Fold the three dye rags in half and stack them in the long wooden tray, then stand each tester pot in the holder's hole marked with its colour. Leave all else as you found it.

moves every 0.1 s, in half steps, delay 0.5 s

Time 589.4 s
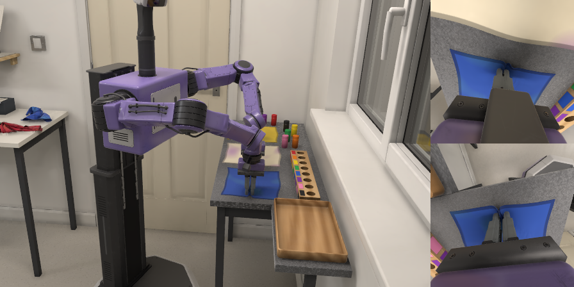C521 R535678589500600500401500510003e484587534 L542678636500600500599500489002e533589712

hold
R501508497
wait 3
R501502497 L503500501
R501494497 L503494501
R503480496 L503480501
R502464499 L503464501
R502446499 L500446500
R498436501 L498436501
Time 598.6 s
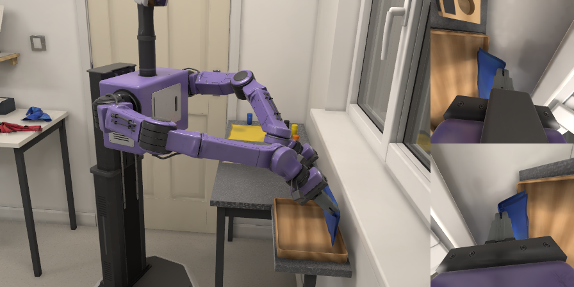C521 R587645502574566492434575507003e464593507 L592645550574567492567426493002e529585633

hold
hold
hold
hold
hold
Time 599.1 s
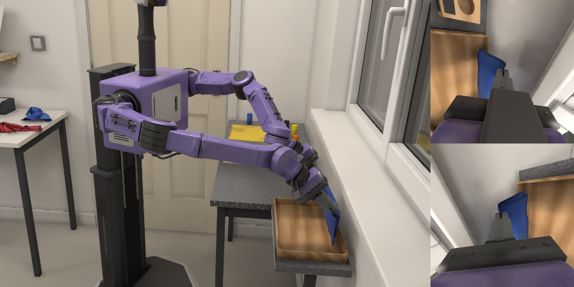C521 R587645502574566492434575507003e464593507 L592645550574567492567426493002e529585633

R500500500
R502502499 L503502501
R504506500 L504504500
R507514501 L507510501
R510520501501500502500 L510518501502498499500
R508528502 L508526502
R505534504 L504532503
R495536503 L493534504
R484538504e489516492 L484534504
R475534504 L475534504
R470532503 L470532503
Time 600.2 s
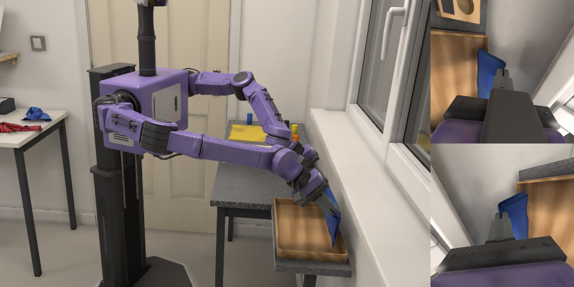C521 R588647502574567492434574507003e465594508 L593647550574567492567426493002e529587632

R465528503 L465530503
R463526504501500502500 L463526504501500502500
R462524505 L462524505
R462524505502500504500 L462524505499500503500
R462526505 L462526505499500503500
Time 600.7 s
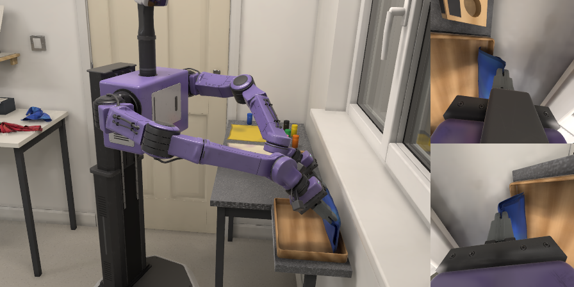C521 R586654503574567492433574507003e464596507 L591654551574567493567426493002e529589631

R463526504 L463526504
R465528503499500503500 L466528505501500502500
R465528503 L465528503501500502500
R466528505 L465530503
R465528503501500502500 L463530504499500503500
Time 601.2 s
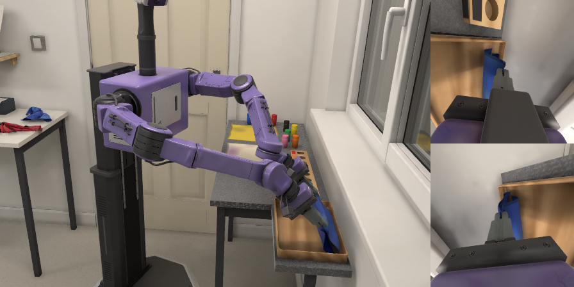C521 R580658504573568492433573507003e459596503 L585658552573568493567426493002e529589632

R464530506501500502500 L464530506
R466530505e474516487 L466528505499500503500
R465530503501500502500 L466528505501500502500
R466528505501500502500 L466528505
R467526502499500503500 L467526502501500502500
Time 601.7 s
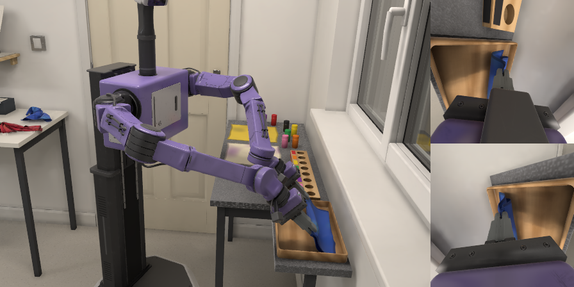C521 R572664504572569492431572507003e455597501 L577664552572569493568427493002e529590631

R471522505 L470524503
R477518504499500503500 L476518502
R483512502 L483514502501500502500
R489508501
hold
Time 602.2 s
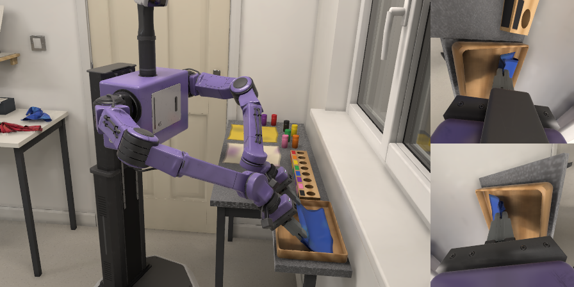C521 R567669505571570493431572508003e450599498 L572669553572570493569428493002e529592631

hold
L498500501
hold
hold
R496500500500500504500 L496500500500500504500
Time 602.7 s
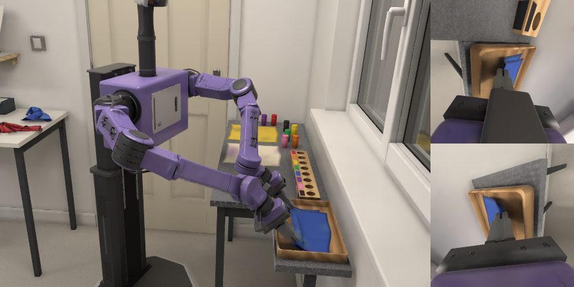C521 R563672505570571493430571507003e448600497 L568672553571570493570429492002e529592630

R491500500500500509500 L489500501499500510500
R488500502502500512500 L485500501499500514500
R485500501501500515500 L483500502500500516500
L488500502
L492500502500500509500
hold
R500500500501500502500
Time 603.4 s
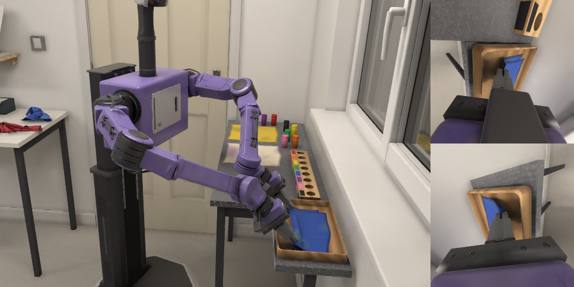C521 R562672505568573493427568508003e448599497 L567672553568573493573432493002e529592631

hold
L500500500
hold
R498500501500500500513 L500500500500500500514
hold
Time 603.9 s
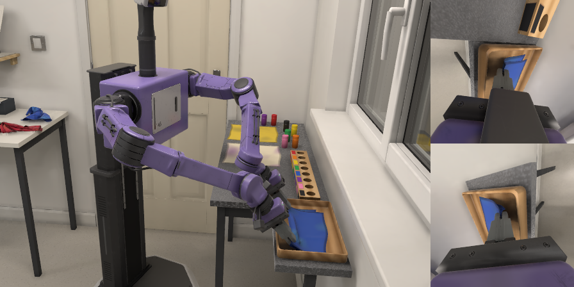C521 R560672505564576493424565508003e449597498 L565672554564577493576436493002e530592632

hold
hold
hold
hold
R500498500
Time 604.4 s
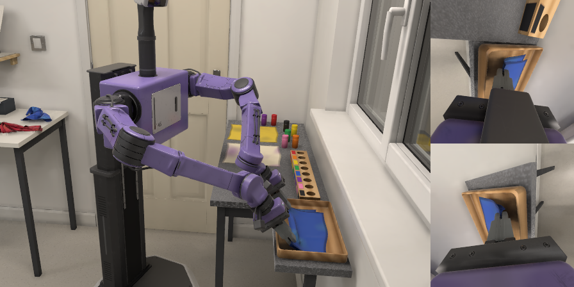C521 R560672505564577494424564508016e449597498 L565672554564577493576436493016e530592632

R497496499 L496496502
R494492501 L492492502502500499500
R483484502 L485484501
R474476503 L477476504
R466466505498500501500 L470466503
R463458504 L463460504
R462452505499500503500 L462454505501500502500
R462450505501500506500 L462450505502500504500
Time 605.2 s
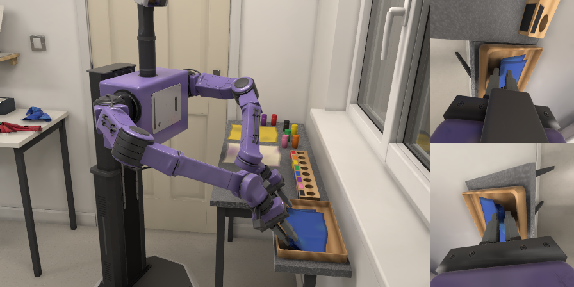C521 R560671506564577494424564508016e448597497 L564671554564577493576436492016e530591632

R462448505502500508500e459480488 L463448504502500508500
R463448504501500511500 L465448503501500511500
R468450504501500511500 L470450503501500511500
R474454503501500511500 L472454504501500511500
R481464503 L479462503
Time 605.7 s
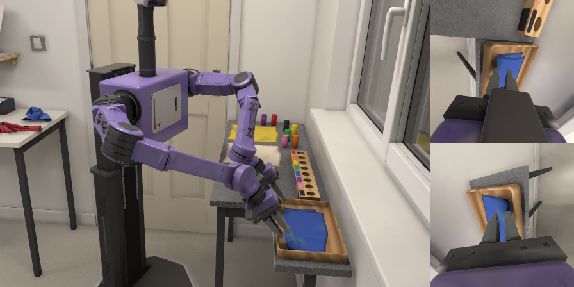C521 R553664506563577493423564508016e441593495 L558664554564577494577436492016e530585633

R488474502501500506500 L485474501501500506500
R492484502 L491484500
hold
hold
hold
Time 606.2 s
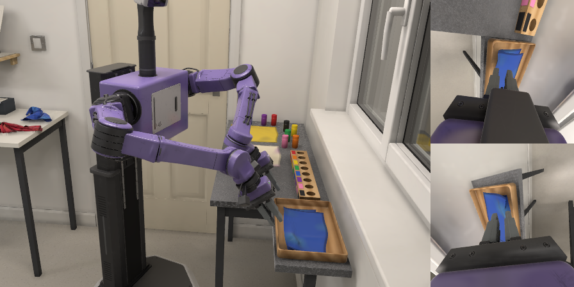C521 R547655507559581494420559509016e436589493 L552655555559581494580441491016e530579635

hold
R498498508501502502524 L503498505501502502524
R495496516503506505500 L507496512503506505500
R492492536505512509500 L514492526506512511500
R490486556508520514500 L519486540508520514500
R487482576511526519500 L527482554509526520500
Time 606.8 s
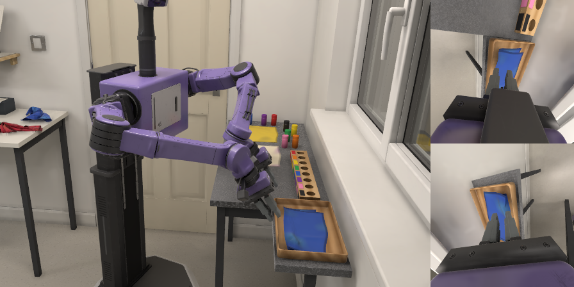C521 R546653507557582494419558509016e435588493 L551653555557582494581442491016e530578636

R483478589511532524500 L530478563511532524500
R480478597513534527500e558462527 L536476569513536527500
R478476601513536527500 L535476572514536526500
R477476604514538526500 L535476572514536526500
R477476604514538526500 L533476573514536526500
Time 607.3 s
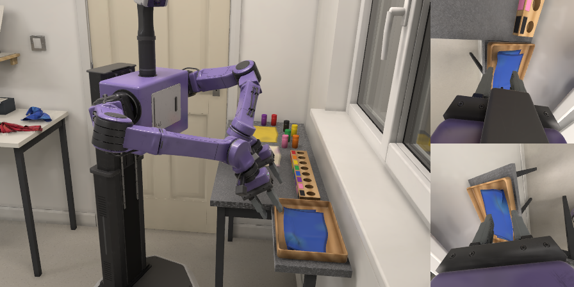C521 R545651515551586492416551519040e438585494 L554651561550586492584449480040e533576642

R478476606515538528500 L536474574515538528500
R478474606515538528500e562458551 L534474575515538528500
R478474606515536528500 L534474575515538528500
R478474606514536526500 L534474575514538526500
R478474606514536526500 L534472575514536526500
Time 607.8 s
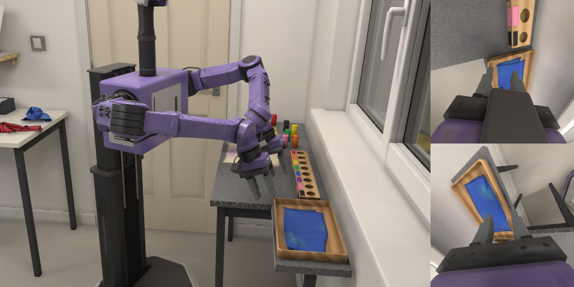C521 R541647532535593490416536541040e449577500 L560648572535593491584464459040e539574659

R478474606514536526500 L534472575514536526500
R480476600514534526500e548472558 L532474571514534526500
R481478590512532523500e540478553 L528478564513532525500
R486482571511524519500e531486540 L522482549511524519500
R488486550507518512500e521490530 L516486534507518512500
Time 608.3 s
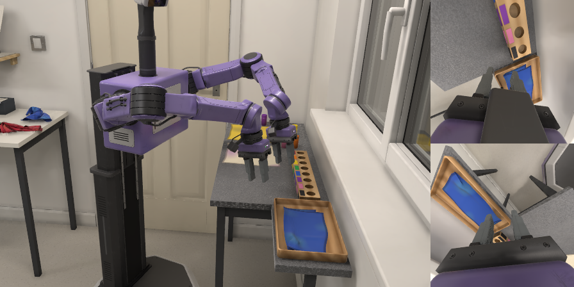C521 R537643551516598493424517562040e460569510 L566643586516598493576483437040e540573671

R493492529 L509492520504510507500
hold
R498498505501502502500
hold
hold
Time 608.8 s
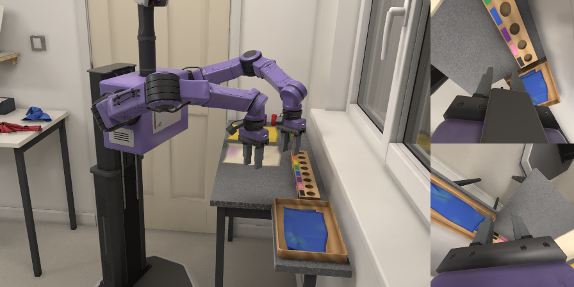C521 R534639567502600499436502577040e467565520 L572639598501600499564499423040e540572675

hold
hold
B500500506
B500500516
B500500530
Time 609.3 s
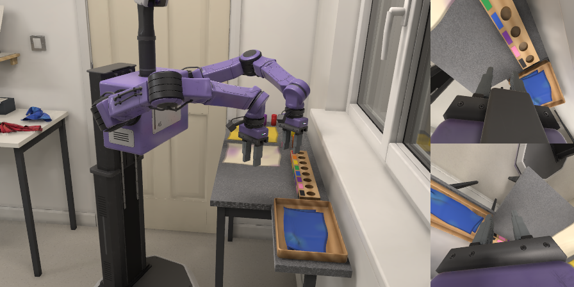C521 R534638569500600500438500578040e468564521 L572638599500600500563500422040e540572675

R500500504 L502500504 B500500541
R501500506 L501500506 B500500552
B500500562
B500500570
B500500577
L499500503 B500500581
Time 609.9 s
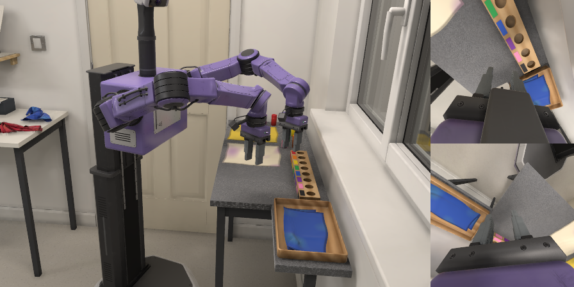C521 R537638576500600500432500574040e475564523 L574638609500600500568500427040e536572683

R501498502 B500500584
B500500585
B500500585
B500500582
B500500578
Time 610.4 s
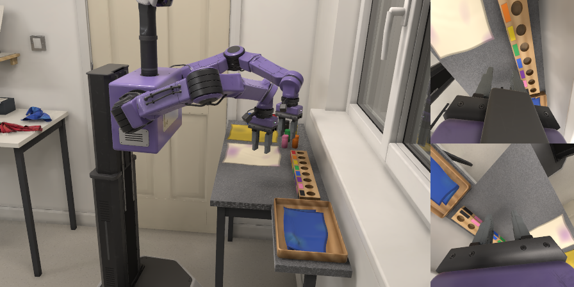C521 R547638608500600500415500552040e499564538 L573638649500600500585500448040e519572708

B500500571
R499500498 B500500563
B500500553
L501498497 B500500543
R501500497 B500500532
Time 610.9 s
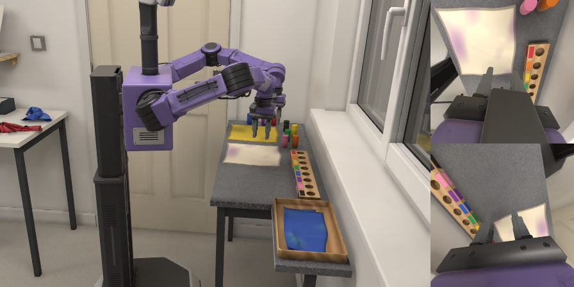C521 R547638643500600499404500526040e521564562 L561638689500600500597500474040e492572730

L503498496 B500500519
R500500496
R502500495 L502500495
hold
L501500497
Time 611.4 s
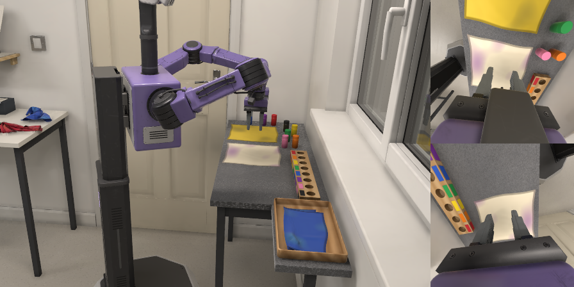C521 R544638660500600499401500511040e531564580 L550638709500600500599500489040e473572740

hold
hold
R500506500 L500508500
R500516500 L499516498
R502536499 L502536499
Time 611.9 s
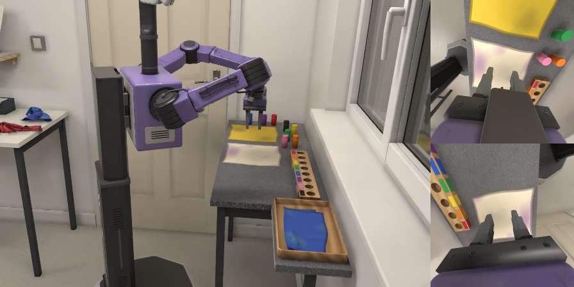C521 R543638661500600500401500510040e532564580 L549638709500600500600500490040e472572740

R501556502 L502554499
R503574501 L503574501
R503588501e516544509 L502588499
R502596499 L502598499
R502600499 L502602499
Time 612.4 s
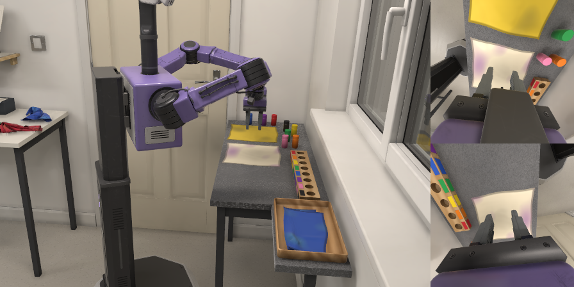C521 R543640661500600500401500510040e532565581 L549640709500600500599500490040e472573740

R500602500 L502602499
R500600500e513554516 L500600500
R500594500 L500594500
R500586500 L500584500
R500566500 L500566500
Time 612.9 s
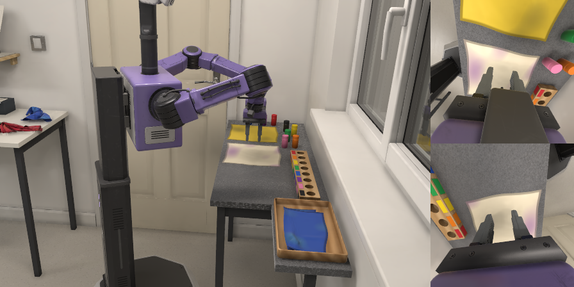C521 R544656661500600499401500510040e535572583 L550656709500600500600500490040e475580740

R499548498 L500548500
R500528500 L497528499
hold
hold
hold
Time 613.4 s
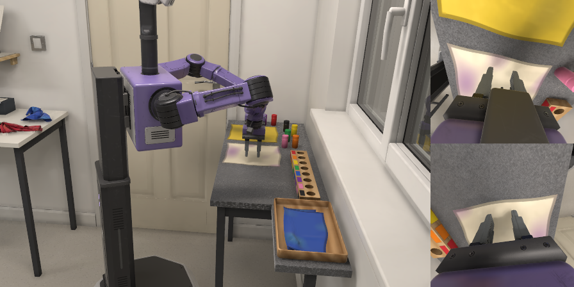C521 R544673661500600499401500510040e537581586 L550673709500600500600500490040e477588740

hold
L500500500
R499502498 L500504500
R499504498 L500506500
R499508498 L500510500
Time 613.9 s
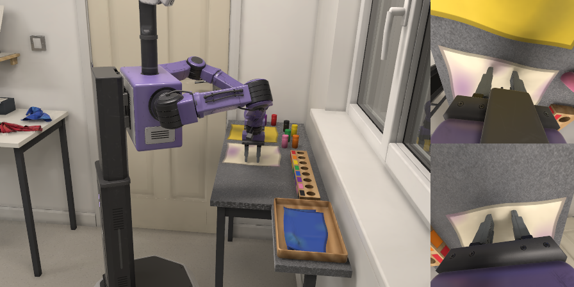C521 R544676661500600500401500510040e537583587 L550676709500600500600500490040e478590739

R500510500 L500510500
R500510500 L500510500
R500510500 L500510500
R500510500 L500510500
R500512500 L500512500
R500512500501500502500 L500510500
R500510500
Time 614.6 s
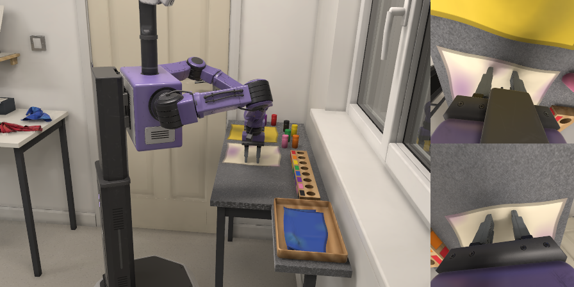C521 R544677661500600500401500510040e537583587 L550678709500600500600500490040e478591739

hold
R500508500 L500508500
hold
hold
hold
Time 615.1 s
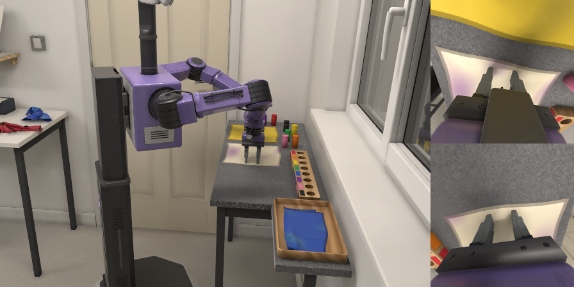C521 R544678661500600500401500510040e537584587 L550678709500600500600500490040e478591739

L500510500
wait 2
R500508500500500500492 L500510500498502501492
L500508500
L500508500500500500493
R500510500500500500494 L500508500500500500500
hold
R502508499 L501510502
hold
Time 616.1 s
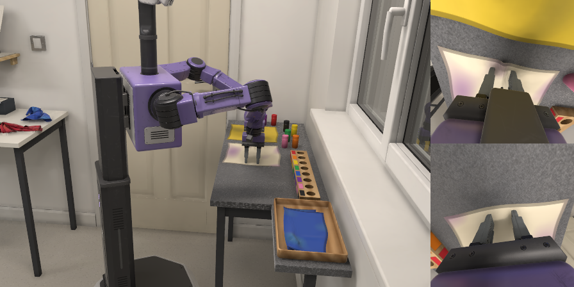C521 R544678661500600500401500510032e537584587 L550678709500600500599500490033e478591739

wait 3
L502508499
hold
hold
R502508499500500500492 L501508502498500501492
hold
L501510502498500501496
R502510499500500500496
hold
